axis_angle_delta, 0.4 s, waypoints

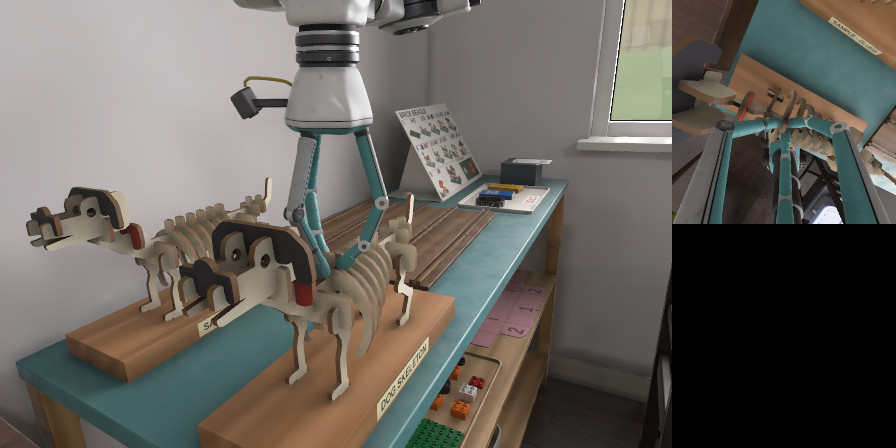R 506 7 159, 4 -2 -100, -52 -86 0, 8, tips 0 -11 199, 8 6 198, -6 7 199. Base. Camera 471 459 342, 6 -95 -29, -100 -4 -5

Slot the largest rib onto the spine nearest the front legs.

position: 0.0 0.0 1.6; rotation: 0.97 0.26 -0.02 0.6; gripper: 0.7; thumb: 0.0 0.1 0.0; index: 0.0 -0.1 0.0; middle: 0.0 -0.1 0.0
base: 0.0 0.0 0.0
